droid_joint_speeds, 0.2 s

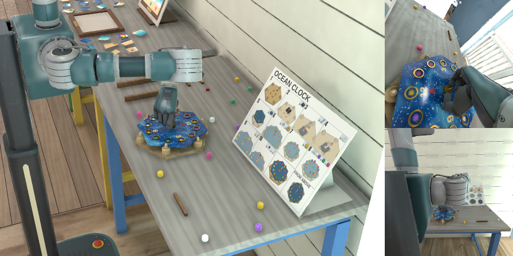R joints 92 22 -115 103 100 -100 -159, 404 -89 44, 0 1 -100, -52 -85 0, 10, tips 17 28 106, 18 63 107, 7 44 72, -10 41 64, -21 39 58. Torso joints 734. Base. Camera -107 -1538 1049, 32 77 -55, 93 -38 0

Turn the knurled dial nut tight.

[-0.30, 0.28, 0.26, -0.46, 0.61, 0.30, 1.21, 1.00, 0.004, 0.011, -0.001, 0.001, -0.008, -0.004, 0.000, 0.000, -0.009, 0.000, 0.000, -0.009, 0.000, 0.000, 0.000, 0.049, 0.000, 0.000, 0.00]
